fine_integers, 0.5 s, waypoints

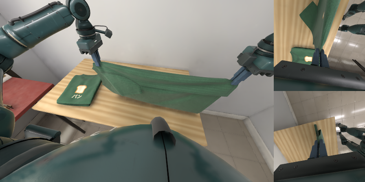R 458 -324 364, -1 0 -100, -100 -1 1, 4. L 462 293 363, -2 -1 -100, -100 -2 2, 4. Base. Head 12 50. Camera 105 16 627, 63 13 -77, 21 -98 0
45831,-32376,36364,22245,-22098,-26,429,46248,29303,36322,22358,-21839,-98,428,0,0,0,2099,8721

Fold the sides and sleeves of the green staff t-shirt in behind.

45530,-32451,36924,22324,-22187,101,0,45915,29339,36822,22397,-21987,-184,0,-15,-21,0,2077,8693
